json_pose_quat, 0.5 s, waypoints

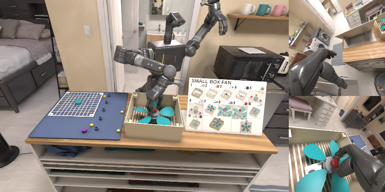R 520 -341 103, -1 0 -100, 24 -97 0, 28, tips 15 24 124, 24 67 126, 7 69 126, -10 42 56, -22 41 51. L 262 238 442, 0 0 -100, -100 0 0, 96, tips 15 12 123, 21 -106 124, 4 -106 125, -13 -107 122, -28 -104 102. Base. Camera 1130 -682 640, -76 34 -55, 39 92 3
{"right": {"position": [0.520, -0.341, 0.103], "rotation": [0.001, -0.993, -0.119, 0.003], "gripper": 0.028, "thumb": [0.015, 0.024, 0.124], "index": [0.024, 0.067, 0.126], "middle": [0.007, 0.069, 0.126], "ring": [-0.010, 0.042, 0.056], "little": [-0.022, 0.041, 0.051]}, "left": {"position": [0.262, 0.238, 0.442], "rotation": [0.000, 0.707, -0.708, -0.001], "gripper": 0.096, "thumb": [0.015, 0.012, 0.123], "index": [0.021, -0.106, 0.124], "middle": [0.004, -0.106, 0.125], "ring": [-0.013, -0.107, 0.122], "little": [-0.028, -0.104, 0.102]}, "base": [0.000, 0.000, 0.000]}

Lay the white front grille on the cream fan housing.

{"right": {"position": [0.473, -0.395, 0.147], "rotation": [0.001, -0.994, -0.111, 0.003], "gripper": 0.052, "thumb": [0.015, 0.012, 0.124], "index": [0.024, 0.081, 0.125], "middle": [0.007, 0.080, 0.126], "ring": [-0.010, 0.040, 0.062], "little": [-0.021, 0.039, 0.057]}}
